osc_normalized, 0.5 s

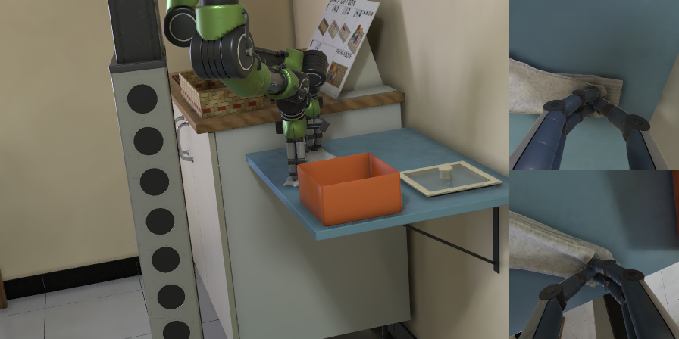R 222 49 22, -2 -11 -99, -21 -97 11, 0, tips 0 -7 146, 12 4 147, -12 4 148. L 296 272 22, 1 0 -100, -15 99 0, 0, tips 0 6 145, 12 -4 146, -12 -4 147. Base. Camera -41 -1773 611, 8 95 -30, 99 -12 -10

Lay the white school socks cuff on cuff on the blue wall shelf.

[0.019, 0.009, 0.167, 0.014, 0.000, 0.000, 0.63, 0.000, -0.264, 0.097, 0.000, 0.244, 0.069, 0.000, 0.252, 0.075, -0.005, 0.066, 0.027, 0.000, 0.000, 0.000, 0.24, 0.000, 0.336, 0.100, 0.000, -0.296, 0.066, 0.000, -0.309, 0.066, 0.000, 0.000, 0.000]
